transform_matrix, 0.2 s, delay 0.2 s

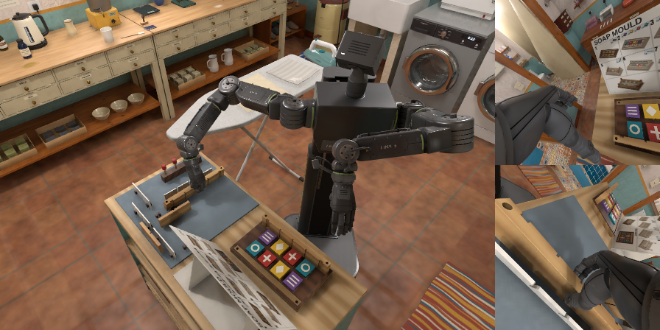R 164 -603 880, 0 -31 -95, 67 71 -23, 26, tips 12 20 105, 20 58 105, 5 59 105, -9 34 55, -18 32 50. L 489 -91 1141, 0 0 -100, -100 0 0, 81, tips 13 10 103, 18 -89 104, 3 -90 105, -11 -90 102, -24 -88 86. Base. Camera 1101 -272 1936, -71 -8 -70, -9 100 -2
right matrix: -0.746 0.666 -0.001 0.164 0.634 0.710 -0.308 -0.603 -0.204 -0.230 -0.951 0.880; gripper: 0.026; thumb: 0.012 0.020 0.105; index: 0.020 0.058 0.105; middle: 0.005 0.059 0.105; ring: -0.009 0.034 0.055; little: -0.018 0.032 0.050
left matrix: 0.001 -1.000 -0.002 0.489 -1.000 -0.001 0.002 -0.091 -0.002 0.002 -1.000 1.141; gripper: 0.081; thumb: 0.013 0.010 0.103; index: 0.018 -0.089 0.104; middle: 0.003 -0.090 0.105; ring: -0.011 -0.090 0.102; little: -0.024 -0.088 0.086
base: 0.000 0.000 0.000

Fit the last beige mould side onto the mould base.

right matrix: -0.750 0.661 0.019 0.164 0.628 0.721 -0.292 -0.601 -0.207 -0.207 -0.956 0.878; gripper: 0.022; thumb: 0.013 0.023 0.105; index: 0.020 0.055 0.105; middle: 0.005 0.056 0.105; ring: -0.009 0.034 0.054; little: -0.018 0.033 0.050
